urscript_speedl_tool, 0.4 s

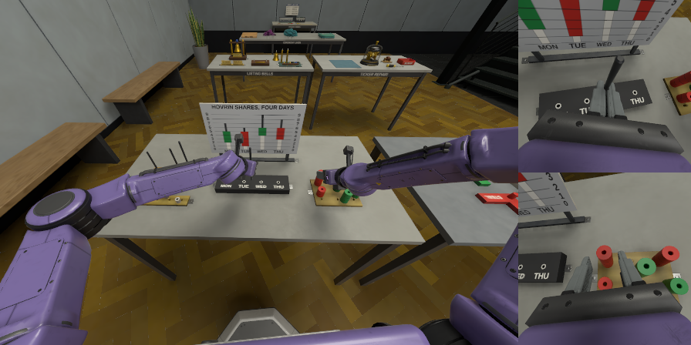R 269 505 476, -8 67 74, 99 0 11, 48. L -33 467 489, 26 65 72, 94 0 -34, 6. Base. Head -4 46. Camera 611, 0 72 69, 100 0 0

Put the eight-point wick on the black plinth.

speedl(in_tool([0.000, 0.000, 0.000, 0.00, 0.00, 0.00]), a=5) # right
rq_move(125) # right
speedl(in_tool([0.005, 0.047, 0.014, -0.02, 0.00, 0.02]), a=5) # left
rq_move(255) # left
set_base([0.000, 0.000, 0.000])
set_head([0.00, 0.00])
